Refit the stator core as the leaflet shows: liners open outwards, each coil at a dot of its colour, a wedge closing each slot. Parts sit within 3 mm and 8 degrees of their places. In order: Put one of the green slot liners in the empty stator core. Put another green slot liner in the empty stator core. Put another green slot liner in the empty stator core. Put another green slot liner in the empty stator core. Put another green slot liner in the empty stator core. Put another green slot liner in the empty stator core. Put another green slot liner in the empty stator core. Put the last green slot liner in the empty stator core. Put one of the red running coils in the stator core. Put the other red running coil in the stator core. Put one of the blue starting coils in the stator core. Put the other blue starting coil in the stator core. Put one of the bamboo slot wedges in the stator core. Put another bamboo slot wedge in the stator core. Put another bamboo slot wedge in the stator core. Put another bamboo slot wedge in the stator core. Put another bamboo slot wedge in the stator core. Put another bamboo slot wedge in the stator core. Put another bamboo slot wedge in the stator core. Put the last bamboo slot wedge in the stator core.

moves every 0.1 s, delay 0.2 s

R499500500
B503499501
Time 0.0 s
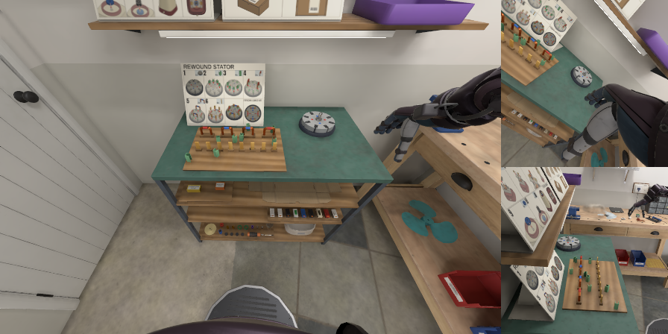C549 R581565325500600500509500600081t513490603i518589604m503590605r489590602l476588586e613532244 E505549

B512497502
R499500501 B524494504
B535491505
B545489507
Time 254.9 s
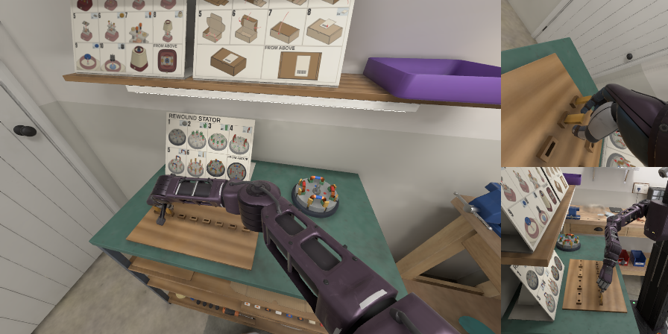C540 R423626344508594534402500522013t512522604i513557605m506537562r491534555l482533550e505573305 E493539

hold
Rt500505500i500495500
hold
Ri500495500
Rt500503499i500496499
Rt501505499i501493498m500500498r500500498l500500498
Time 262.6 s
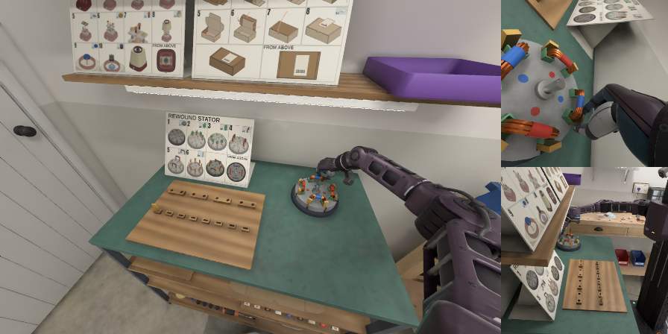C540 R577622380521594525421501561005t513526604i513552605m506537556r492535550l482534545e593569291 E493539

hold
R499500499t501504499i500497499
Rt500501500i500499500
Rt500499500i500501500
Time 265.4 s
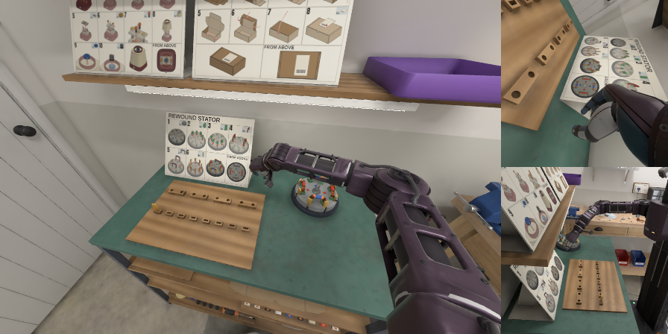C540 R507613372522591534416501554013t512522605i512557606m505536562r492534555l482533550e573565306 E493539

R442500493502497499500
R442500493502498499500e454501509
R442500492502498500500e452500507
R443500492502498500500e451500504
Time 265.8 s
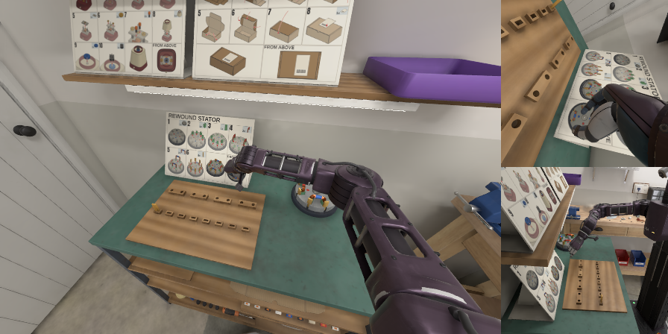C540 R483613370523590537414501551013t512522605i512557606m505536562r492534555l482533550e556567312 E493539

R443500493502497499500
R443500493502497499500
R448500493502498499500
R457500494502498500500
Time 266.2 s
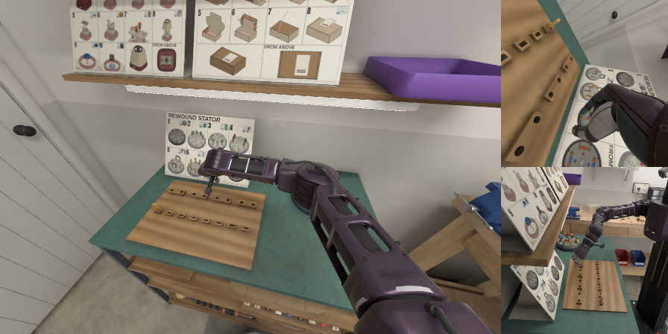C540 R460613368522589539412501548013t512522605i512557606m505536562r492534555l482533550e535567314 E493539

R475499496
R491499498
hold
hold
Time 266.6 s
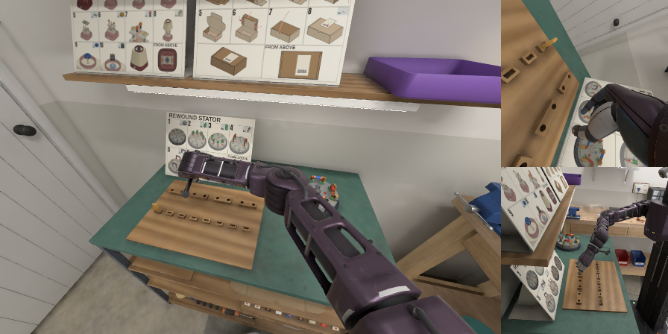C540 R446613366522588541411501546013t512522605i512557606m505536562r492534555l482533550e519568311 E493539

hold
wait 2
R500500500
hold
R500500499
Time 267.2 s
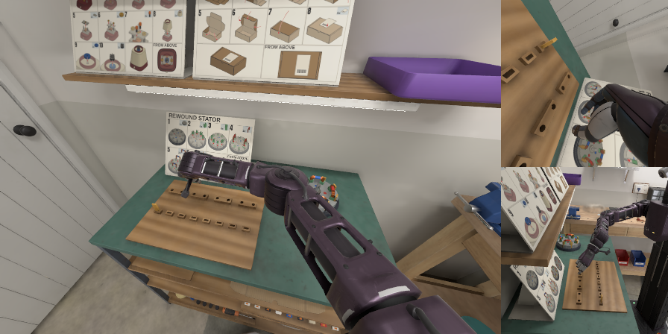C540 R446613366522588541411500546013t512522605i512557606m505536562r492534555l482533550e518568311 E493539

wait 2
B500500501
B500500510
B500499527
B499498544
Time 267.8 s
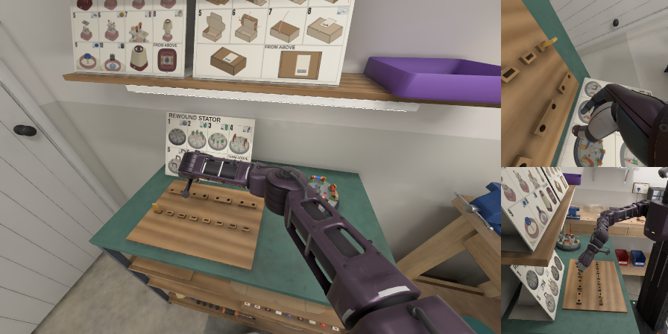C540 R446614366522588541411500546013t512522605i512557606m505536562r492534555l482533550e519568311 E493539

B499497555
B499497559
B499497556
B500498546
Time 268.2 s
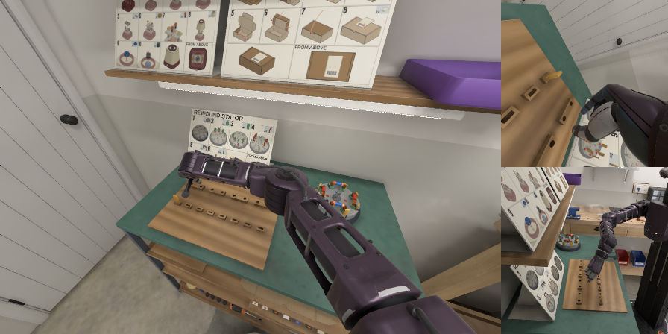C540 R446614366522589541411500546013t512522605i512557606m505536562r492534555l482533550e521568311 E493539

B500499530
B500500512
hold
hold
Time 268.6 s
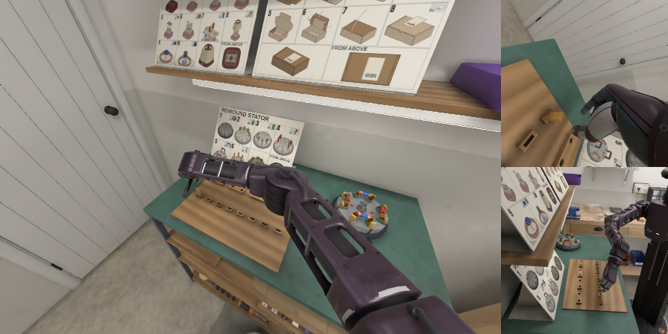C540 R446614366522588541411500546013t512522605i512557606m505536562r492534555l482533550e519568311 E493539

hold
hold
hold
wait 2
R499509498
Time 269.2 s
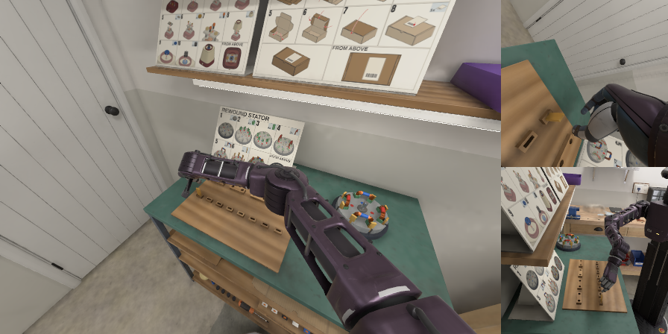C540 R446614366522588541411500546013t512522605i512557606m505536562r492534555l482533550e518568311 E493539

R498519498
R498524498
R499521498
R499516498501500500500
